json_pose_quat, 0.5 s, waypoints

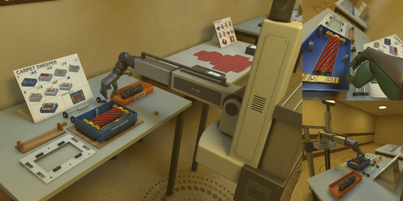R 776 53 121, -3 -1 -100, 37 93 -2, 22, tips 15 29 122, 23 66 123, 6 66 123, -9 32 78, -18 32 71. Base. Camera -285 1101 912, 52 -71 -48, -78 -62 8
{"arm": {"position": [0.776, 0.053, 0.121], "rotation": [0.012, -0.186, -0.982, 0.008], "gripper": 0.022, "thumb": [0.015, 0.029, 0.122], "index": [0.023, 0.066, 0.123], "middle": [0.006, 0.066, 0.123], "ring": [-0.009, 0.032, 0.078], "little": [-0.018, 0.032, 0.071]}, "base": [0.000, 0.000, 0.000]}

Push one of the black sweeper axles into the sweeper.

{"arm": {"position": [0.830, 0.083, 0.121], "rotation": [0.004, -0.529, -0.849, 0.001], "gripper": 0.023, "thumb": [0.015, 0.028, 0.122], "ring": [-0.009, 0.031, 0.077]}}
